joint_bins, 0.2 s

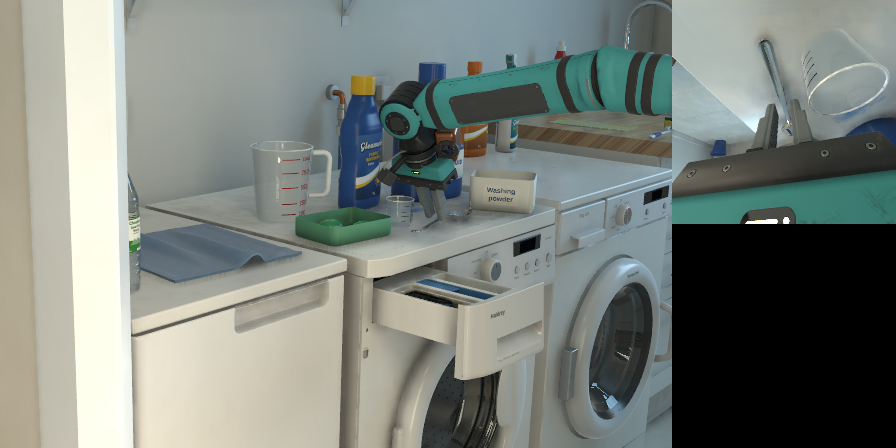R joints 42 25 78 -27 80 98, 612 -637 879, -32 -32 -89, 71 -70 0, 17. Camera 950 1215 1294, -8 -97 -23, -100 7 3

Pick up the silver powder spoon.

128 128 129 128 127 129 40
